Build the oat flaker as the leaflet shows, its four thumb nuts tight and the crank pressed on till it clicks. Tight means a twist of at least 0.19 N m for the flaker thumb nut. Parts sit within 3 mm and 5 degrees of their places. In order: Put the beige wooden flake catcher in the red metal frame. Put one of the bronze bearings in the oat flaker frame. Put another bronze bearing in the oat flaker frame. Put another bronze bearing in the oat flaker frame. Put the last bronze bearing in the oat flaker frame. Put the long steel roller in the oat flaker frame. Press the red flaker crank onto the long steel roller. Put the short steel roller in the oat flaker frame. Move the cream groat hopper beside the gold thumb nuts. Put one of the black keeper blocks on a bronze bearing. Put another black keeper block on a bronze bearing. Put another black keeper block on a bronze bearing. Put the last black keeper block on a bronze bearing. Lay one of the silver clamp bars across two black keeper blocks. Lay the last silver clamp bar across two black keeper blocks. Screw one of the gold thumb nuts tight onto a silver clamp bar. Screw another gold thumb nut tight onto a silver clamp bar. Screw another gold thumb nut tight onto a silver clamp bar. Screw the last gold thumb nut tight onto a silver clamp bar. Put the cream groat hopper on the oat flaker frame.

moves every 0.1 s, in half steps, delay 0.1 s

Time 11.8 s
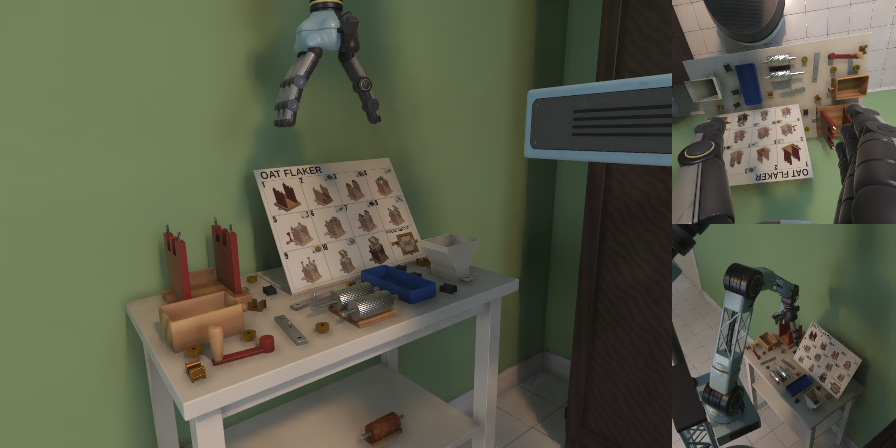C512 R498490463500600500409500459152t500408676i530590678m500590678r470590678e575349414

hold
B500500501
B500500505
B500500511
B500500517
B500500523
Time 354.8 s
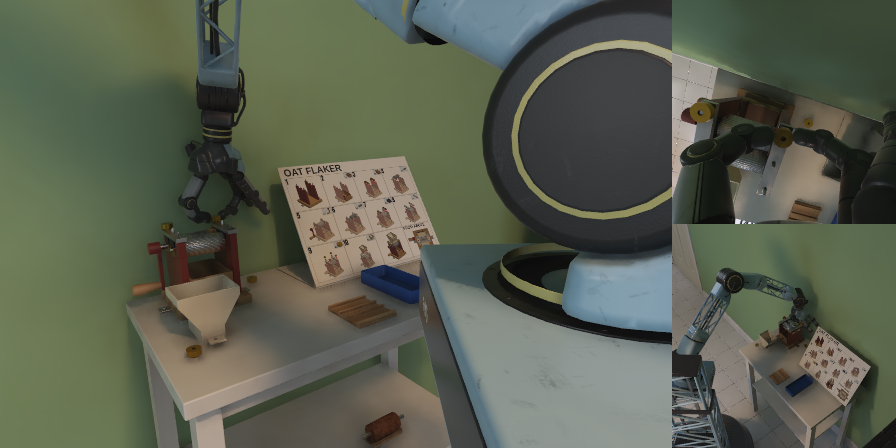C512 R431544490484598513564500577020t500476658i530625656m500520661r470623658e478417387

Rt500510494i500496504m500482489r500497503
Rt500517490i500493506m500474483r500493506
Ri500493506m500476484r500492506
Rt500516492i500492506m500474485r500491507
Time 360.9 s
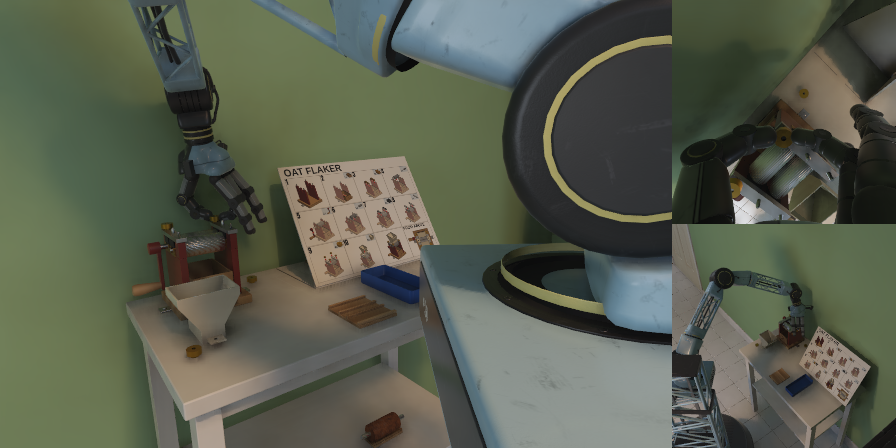C512 R432544490505598520597500475017t500479657i530594677m500519660r470593677e454431373

R497502499502492499500t500499500i500501500m500499500r500501500
R500502500500492500500m500500499
R500502500498478501500t500499499m500499499
R498502501500450500500t500499499m500500499
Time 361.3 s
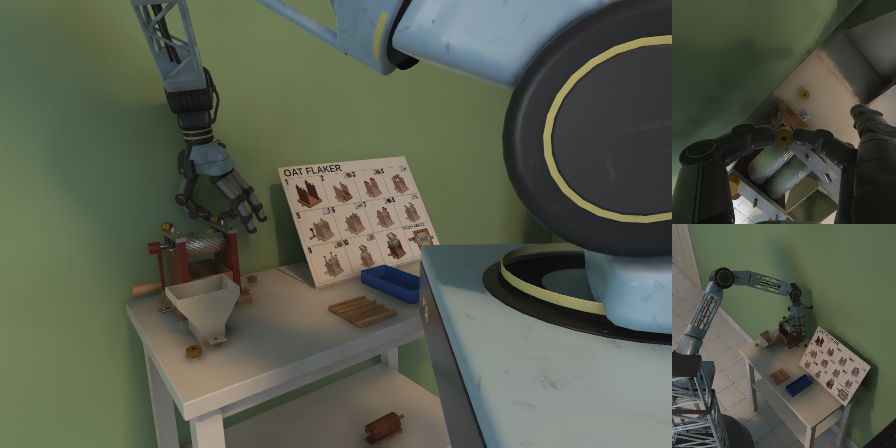C512 R431544490503598520599500484021t500477657i530595677m500521660r470595676e456429373

R500500500501428502500t500495500m500503500
R500498500501422502500t500494501i500514492m500504500r500515492
R500498500500422500500t500494501i500521487m500504500r500517491
R499500498498422501500t500498501i500520487m500502500r500517490
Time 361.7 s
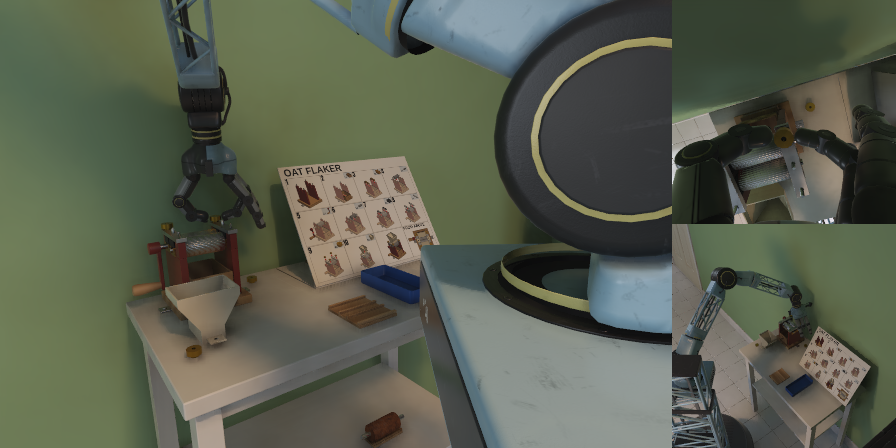C512 R431544489490598519589500546030t500472657i530610668m500525660r470608670e467420379

R497498499497424499500i500516489r500515490
R499498503500444500500t500501500i500511492r500512491
R498500501498470501500t500503500i500508494m500499500r500511491
R499498498498486501500t500506500m500496500
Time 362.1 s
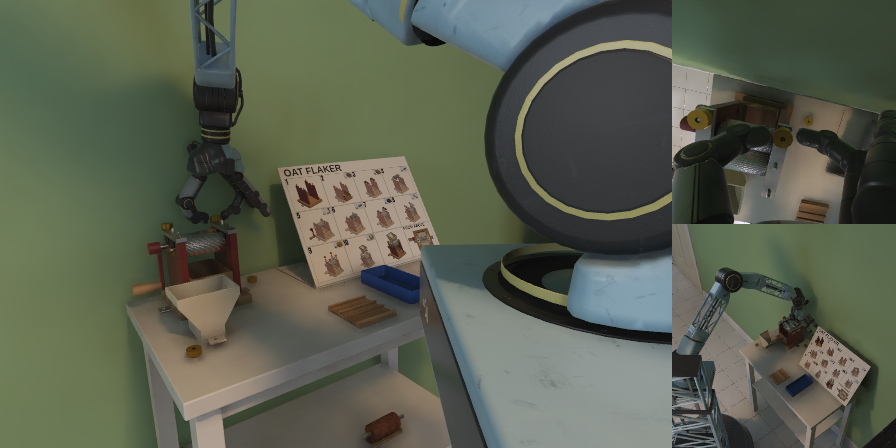C512 R430544490485598514567500575029t500473658i530623658m500525660r470623659e476417386

R503498501500492500500t500505500m500495500
R502500499500494500500m500495500
Rt500498500m500495500
Rt500499500m500498499
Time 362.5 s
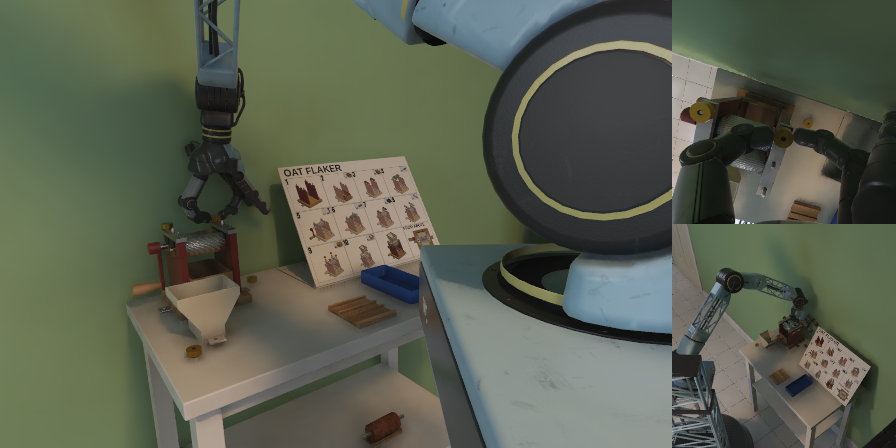C512 R431544490484598513564500577022t500475658i530624657m500520660r470623659e477417387

Rt500506497i500497503m500488494r500499501
Rt500514493i500493506m500479488r500496504
R499500498500504500500t500517491i500493506m500475485r500492507
R499498498500508500500i500492506r500491507
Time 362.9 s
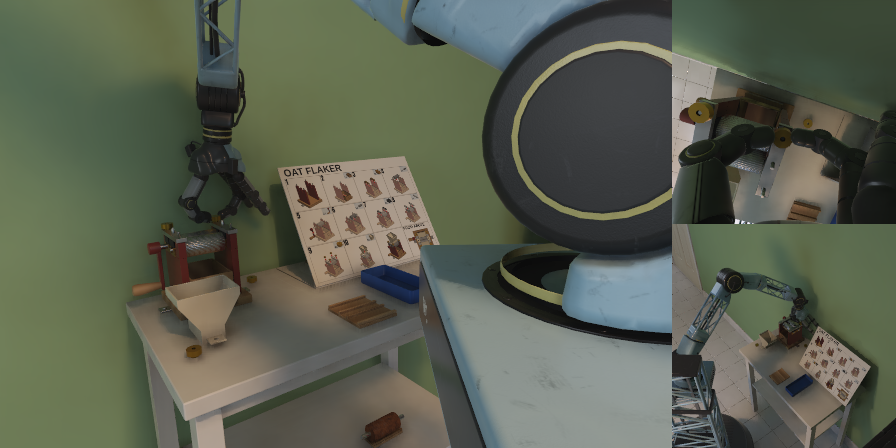C512 R430544490484598514566500576016t500478657i530618662m500518659r470617663e477417387

R502498499500526500500t500517492i500492506m500475485r500492506
R503498498500546500500t500516492i500492506r500492506
R503500498497556499500i500492505m500474485r500493505
R503500498495558499500i500492505m500473484
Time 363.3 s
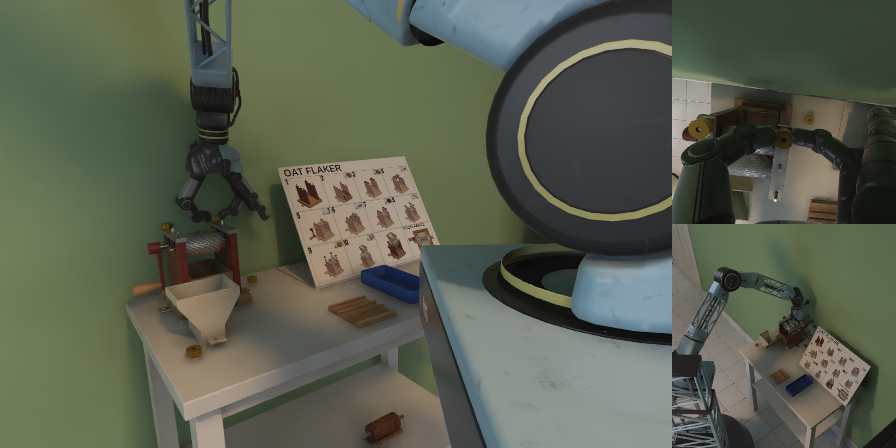C512 R431544490488597520583499555016t500480657i530610668m500519660r470610669e471418382

R502502496495548499500i500493504r500499501
R501502497495532499500i500492504m500473483
R502502496492522498500
R502502496496520498500i500494503
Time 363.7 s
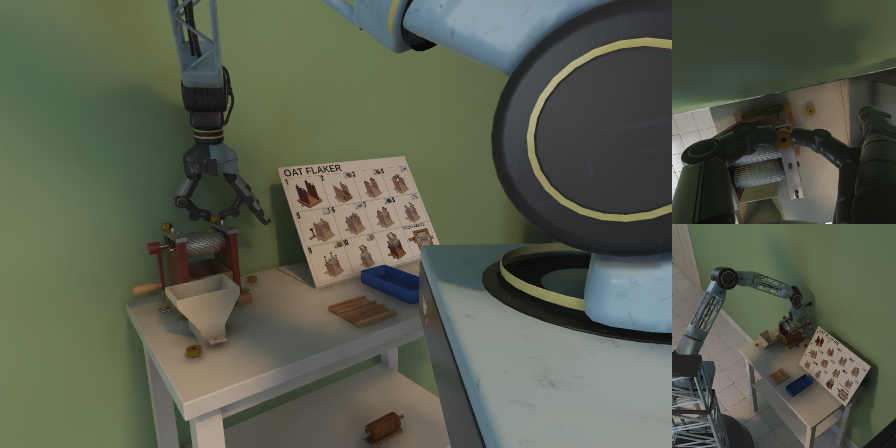C512 R431544490493597521595500531015t500480657i530601673m500518660r470607671e466421378

R502502496496520498500i500494503
R502502496497522499500
R501502495497534499500
R501502495499548498500
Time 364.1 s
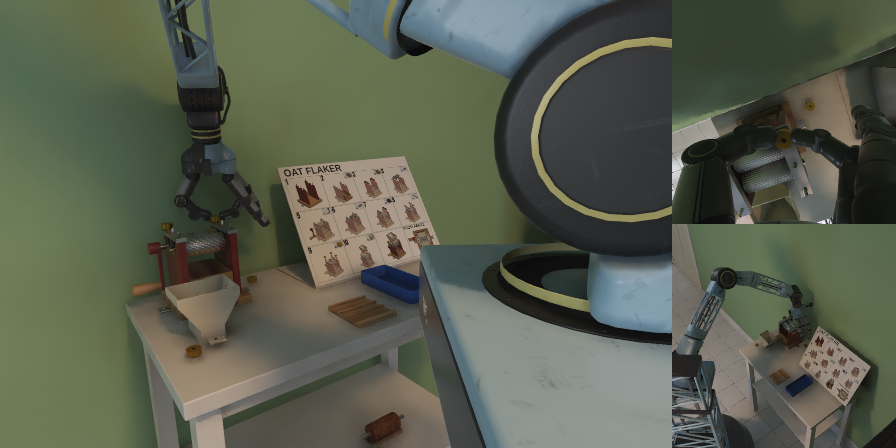C512 R431544490497598520599501512015t500480657i530595676m500518660r470607671e462424377

R501504495499556498500
R500502493500556500500
R499502494502538499500
R499502494501516497500
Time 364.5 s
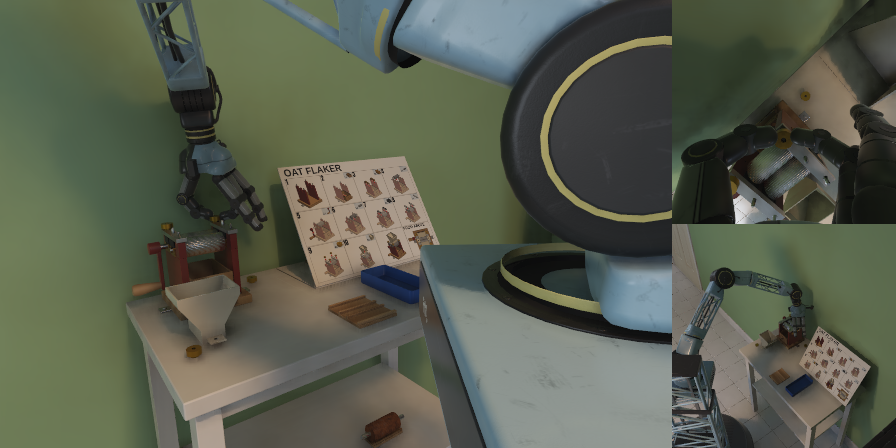C512 R432544490504598520597501476015t500480656i530595676m500518660r470607671e455430373

hold
hold
R500500500500500500500
hold
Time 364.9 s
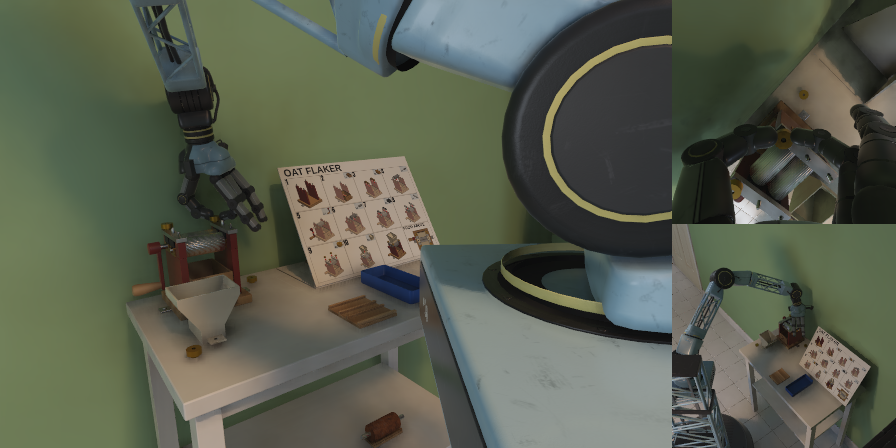C512 R432544491505598520597500474014t500480656i530595676m500517659r470607671e455431373

hold
hold
R500500500
hold
R499500498
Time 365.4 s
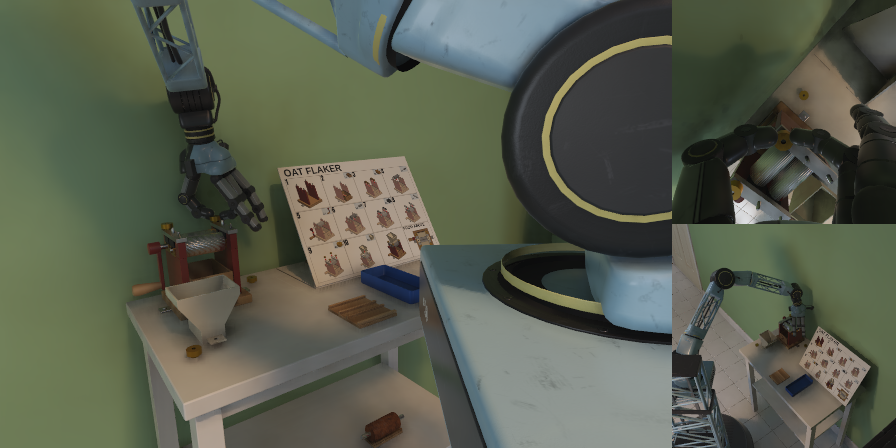C512 R432544491505598520597500474013t500480656i530595676m500517659r470607671e455431374

hold
Rt500511494m500480488r500501499
R497500495500498500500t500504498m500492496r500501500
R497502490500494500500t500499500m500499500
R497504490502492499500m500499500r500501499
R496504493502488499500t500499500m500500499
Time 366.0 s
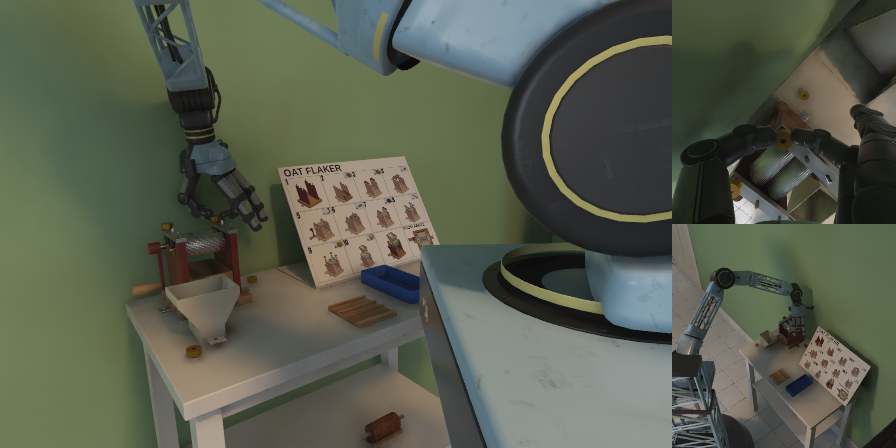C512 R432544491504598521598500479017t500478657i530595676m500519660r470607671e455430373

R496504493500464500500m500500499
R497502495500436500500t500498500m500501499
R500500496500424500500t500494501i500508496m500505500r500505497
R501500497500422500500t500493501i500517491m500506500r500512492
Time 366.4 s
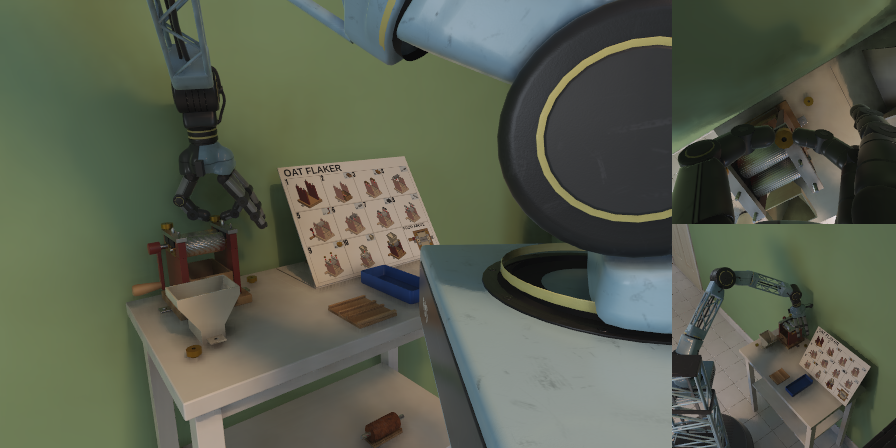C512 R431544490496598520598500518022t500476657i530596676m500521660r470608670e463423377

R500500500500422500500i500520488m500506500r500512491
R498498501499422503500t500499500i500519487m500502500r500511491
R497498502498432501500t500501500r500509492
R501498502498456497500i500509492m500499500r500508493
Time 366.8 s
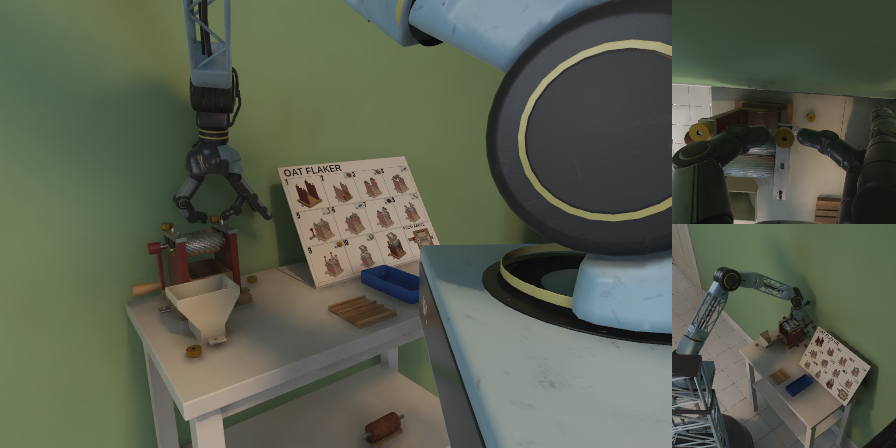C512 R431544490485598515571500571031t500472657i530620661m500526660r470619662e475417385

R500500500499478498500t500504501i500506495m500498501
R499498498497488499500t500505501m500496501
R503498501498494501500m500495500
R500502500500498500500t500503500m500495500
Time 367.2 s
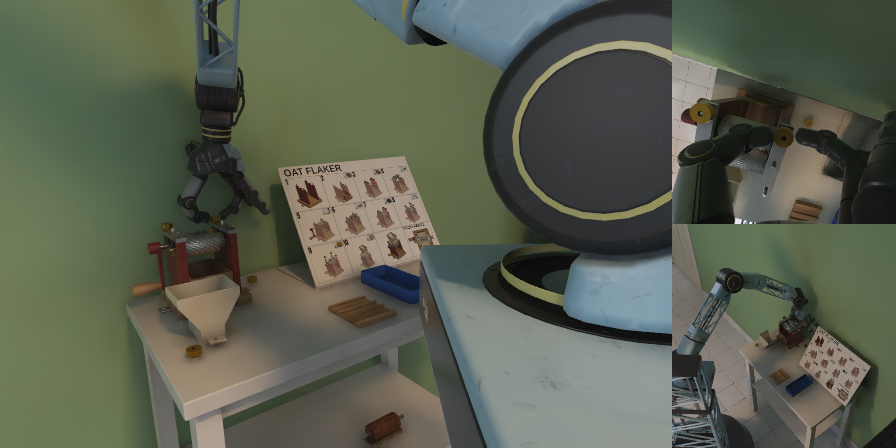C512 R431544490484598513564500577024t500476658i530625657m500523660r470622660e477417387

Rt500498500m500495500
Rm500495500
R501500502t500503498i500499501m500492496r500502498
Rt500511494i500495504m500484490r500498501
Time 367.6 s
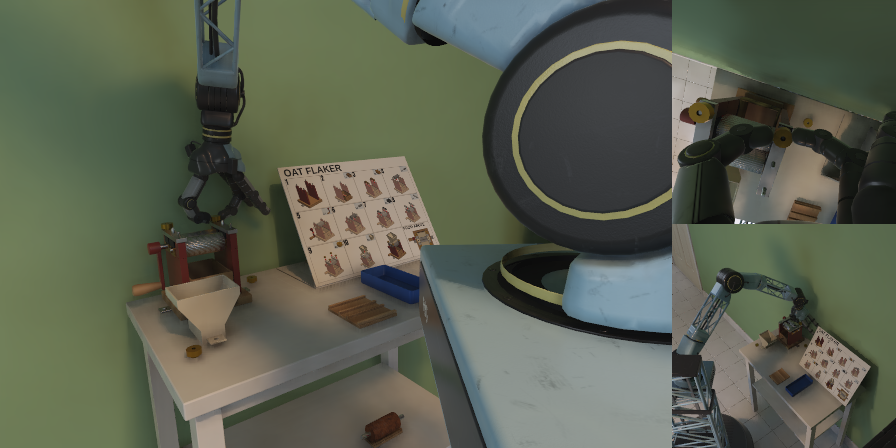C512 R431544490484598513564500576020t500475658i530625657m500518660r470622660e477417387

R499500498t500518490i500492507m500476484r500494505
Ri500492507r500492506
R499498498t500517491i500492506m500475485r500494504
Ri500492506r500496503
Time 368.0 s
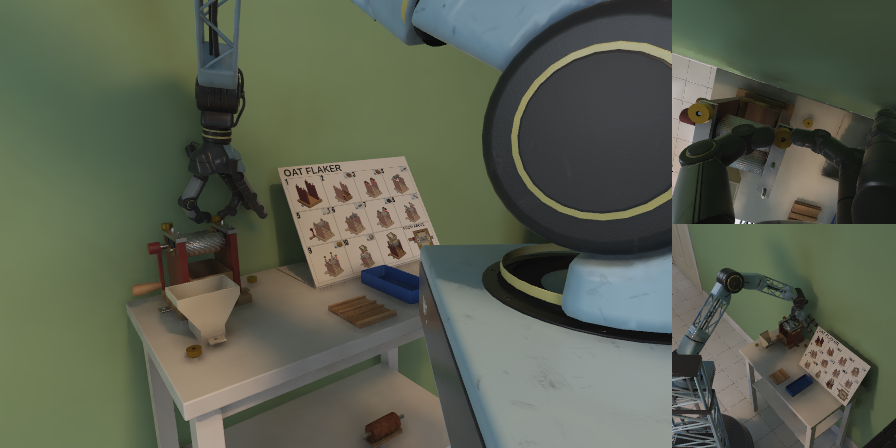C512 R431544490484598513564500576016t500478657i530614666m500518659r470608670e477417387

Rt500516492i500492505r500499501
Ri500492505r500501499
Ri500493504
R500498500500502500500i500492504
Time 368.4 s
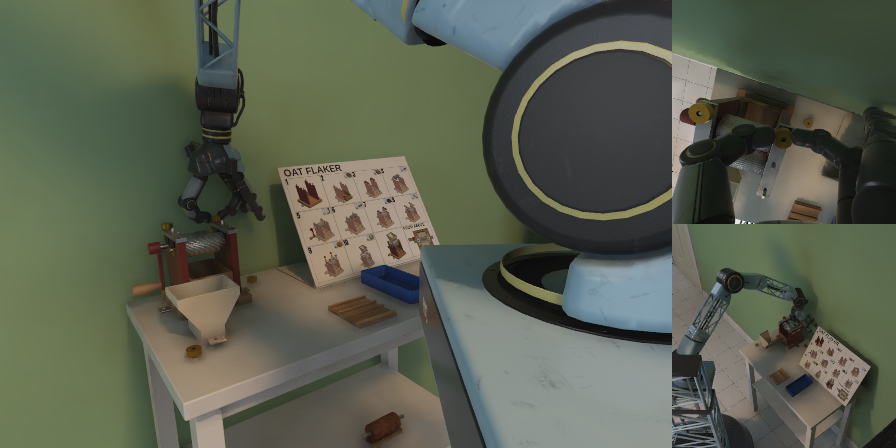C512 R431544490484598513564500577016t500478657i530606671m500518659r470608670e477417387

R500498500500508500500i500493504r500496502
R502498499500526500500i500493503r500495503
R502498499500546500500i500494503r500494503
R500498500497556499500r500495503
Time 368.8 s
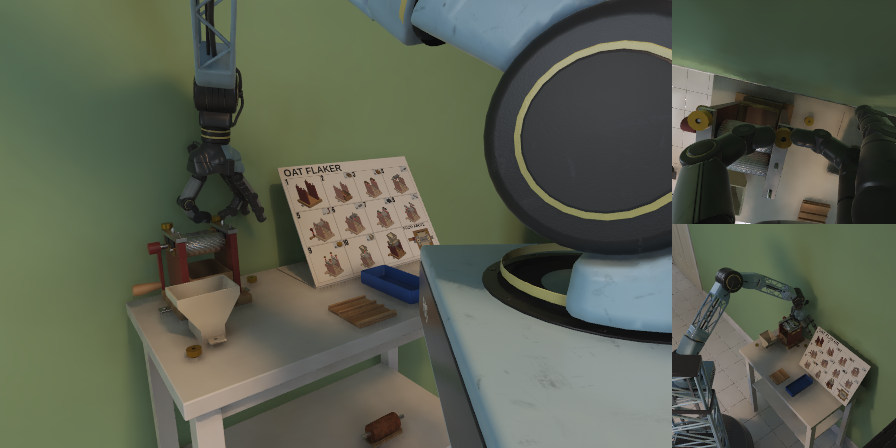C512 R431544490487598517578500563016t500478657i530598675m500518659r470604673e474418384

R499500498497558499500
R500500500500498500500i500498501m500474484r500496502
Rr500498501
hold
